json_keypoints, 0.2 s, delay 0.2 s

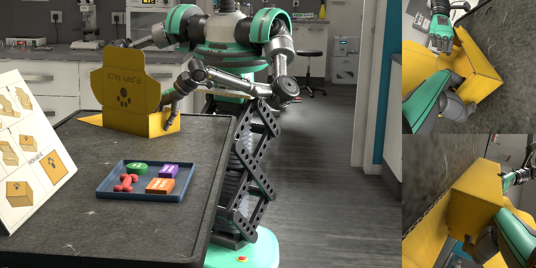R 568 -110 46, 91 1 -41, -1 100 1, 0, tips 17 36 108, 19 50 108, 6 45 63, -10 43 56, -22 42 51. L 549 103 29, 31 0 -95, 4 100 1, 7, tips 15 -35 123, 23 -56 124, 4 -57 123, -12 -58 122, -28 -59 109. Base. Camera 2001 1317 484, -78 -57 -25, -59 81 2
{"right": {"points": [458.8, -111.3, 96.1, 568.1, -119.9, 46.3, 567.9, -99.9, 46.5], "thumb": [16.9, 36.0, 107.8], "index": [19.3, 49.6, 108.4], "middle": [6.3, 45.4, 62.7], "ring": [-10.3, 43.1, 55.7], "little": [-21.9, 41.6, 50.8]}, "left": {"points": [511.7, 103.5, 142.6, 549.7, 116.6, 28.7, 548.6, 89.6, 28.4], "thumb": [15.0, -34.8, 122.8], "index": [23.2, -56.1, 123.9], "middle": [4.1, -57.4, 123.0], "ring": [-12.4, -57.7, 121.9], "little": [-27.8, -59.3, 109.3]}, "base": [0.0, 0.0, 0.000]}

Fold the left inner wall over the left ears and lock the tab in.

{"right": {"points": [459.1, -111.7, 84.8, 569.8, -120.1, 38.2, 569.6, -99.7, 38.4], "thumb": [20.0, 53.6, 96.2], "index": [22.8, 35.6, 96.9], "ring": [-10.5, 43.5, 55.6], "little": [-21.2, 40.8, 51.6]}, "left": {"points": [497.8, 104.2, 128.2, 571.3, 113.6, 32.9, 569.7, 87.9, 32.7], "thumb": [14.1, -36.2, 122.1], "index": [23.5, -56.0, 123.6], "middle": [4.1, -57.9, 122.8], "ring": [-12.4, -58.2, 121.8], "little": [-27.9, -59.8, 109.3]}, "base": [-0.1, 0.0, 0.000]}
